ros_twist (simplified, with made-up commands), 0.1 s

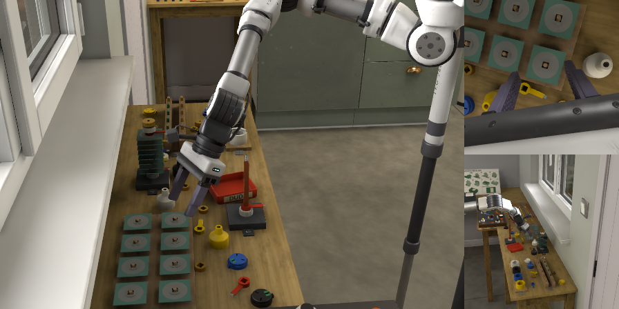R 817 185 57, 44 23 -87, 46 -89 0, 65. Base. Camera 795 1219 737, -7 -87 -48, -100 8 0

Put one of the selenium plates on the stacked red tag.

twist: {linear: {x: 0.023, y: 0.006, z: -0.007}, angular: {x: 0.00, y: 0.00, z: -0.70}}
gripper: {position: 0.065}
cmd_vel: {linear: {x: 0.000, y: 0.000}, angular: {z: 0.00}}
